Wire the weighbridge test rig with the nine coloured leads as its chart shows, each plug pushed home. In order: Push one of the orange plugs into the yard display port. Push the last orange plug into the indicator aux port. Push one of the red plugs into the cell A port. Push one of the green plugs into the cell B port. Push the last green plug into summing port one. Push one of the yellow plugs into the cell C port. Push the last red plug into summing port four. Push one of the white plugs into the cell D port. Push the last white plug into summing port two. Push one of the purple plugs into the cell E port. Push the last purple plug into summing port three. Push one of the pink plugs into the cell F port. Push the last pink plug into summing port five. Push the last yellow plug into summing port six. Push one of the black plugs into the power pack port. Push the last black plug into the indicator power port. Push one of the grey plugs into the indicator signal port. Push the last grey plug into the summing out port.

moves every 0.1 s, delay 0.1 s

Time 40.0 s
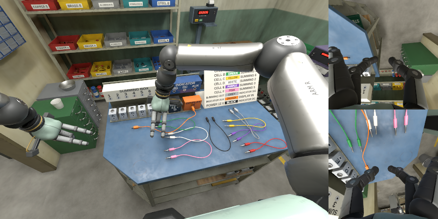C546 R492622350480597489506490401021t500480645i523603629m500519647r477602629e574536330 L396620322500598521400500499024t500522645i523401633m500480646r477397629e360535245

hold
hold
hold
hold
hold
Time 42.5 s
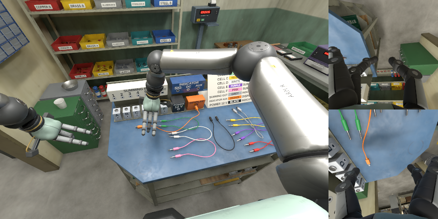C546 R479630358480597488506489401112t500434645i523603629m500564647r477602629e557541332 L395620322500598521400500499024t500522645i523401633m500480646r477397629e359535245

R467526520t500507500m500489500
R471528517501501501500t500506500m500489500
R480529511t500507500m500489499
R488529505t500507500m500489494
R494527502t500508500m500488490
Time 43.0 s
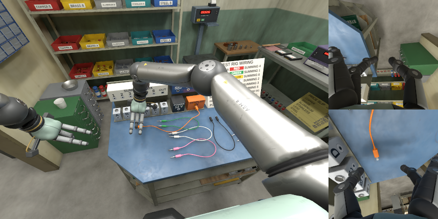C546 R463645368480597488505489401086t500444645i523603629m500547646r477602629e531552328 L396620322500598521400500499024t500522645i523401633m500480646r477397629e360535245

R498523500t500509499m500489486
R500513498t500509496m500490489
R501504498t500509493m500490494
R502499499t500509491m500490498
Rt500509488m500494500
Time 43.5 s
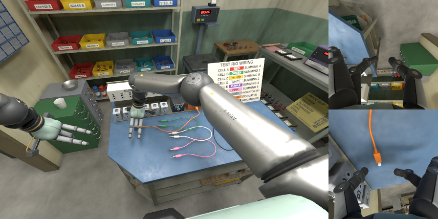C546 R460655369480597489505489401056t500456642i523603629m500529631r477602629e526558326 L396620322500598521400500499024t500522645i523401633m500480646r477397629e360535245

Rt500510489m500495499
Rt500509493m500497500
Rt500508497
Rt500506500
Rt500506501
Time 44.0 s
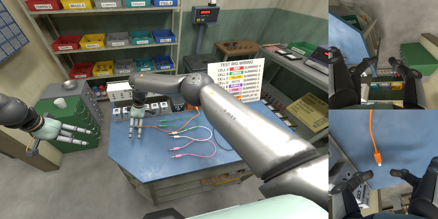C546 R460655369480597489505490401034t500471628i523603629m500522631r477602629e526558326 L396620322500598521400500499024t500522645i523401633m500480646r477397629e359535245

Rt500504500m500498499
R502499498t500506498i500498502m500492496r500497503
Rt500502500i500499500m500501500r500501500
R502499498t500501499m500498499r500500501
Rt500500501i500501498m500504502r500501499
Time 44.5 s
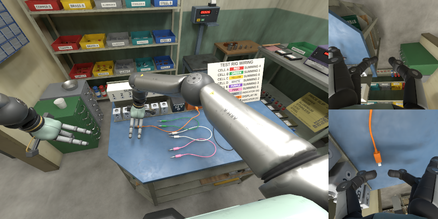C546 R460655369480597489505490401022t500477628i523602630m500517629r477602630e526558326 L396620322500598521400500499024t500522645i523401633m500480646r477397629e359535245

Ri500502498
Ri500502498
R505504499500498500500
R510514500500496500500
R511519501500495500500i500502498
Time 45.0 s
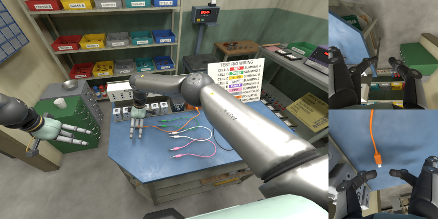C546 R462656369480597488507490401026t500477629i523597634m500521631r477603629e526559326 L396620322500598521400500499024t500522645i523401633m500480646r477397629e360535245

R509518501500496500500
R506515499500497500500
R503512498
R502508498
hold
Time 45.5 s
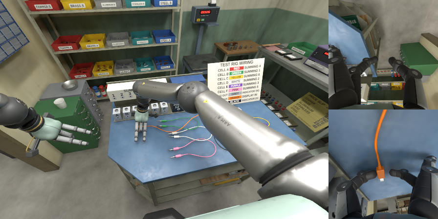C546 R464665370481597487513489401025t500478628i523595635m500521631r477603629e524564325 L396620322500598521400500499024t500522645i523401633m500480646r477397629e359535245

Rt500499501
hold
hold
Rt500502501i500507494m500497500 L508498502499510499500t500501500m500499500
Rt500504501m500495500 L515497504497522498500
L520497506497530497500
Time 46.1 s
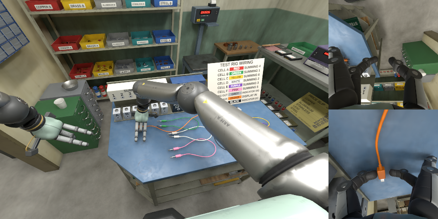C546 R464665370481597488513490401023t500479628i523597634m500520631r477603629e524565325 L398620323503598519400501510025t500522645i523401633m500480646r477397629e360535246

Rm500495500 L522497508498533496500
Rt500502501m500495500 L524497508499536495500e508492518
Rt500502501m500495500 L525497508500538494500
Rt500499501m500499500 L524496508501539493500
Rt500503498i500501499m500491494r500497502 L525496509503539492500
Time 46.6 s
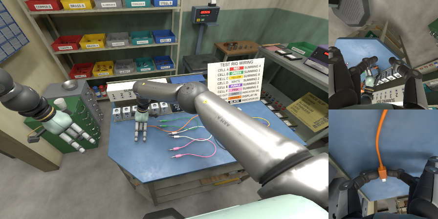C546 R464665370481597487513490401013t500483628i523600632m500514631r477603629e523565325 L410619327522597508428510569026t500523645i523401633m500479646r477397629e363531254

Rt500509495i500498501m500482488r500494505 L525497509505537491500
Rt500514492i500495504m500476482r500494505 L525497508506538489500e511496520
Ri500494505m500478484r500494505 L525497507508537488500
R502499497t500516492i500495503m500476484r500494505 L525496508510536488500
R502492496i500497502r500493505 L525497508511535487500
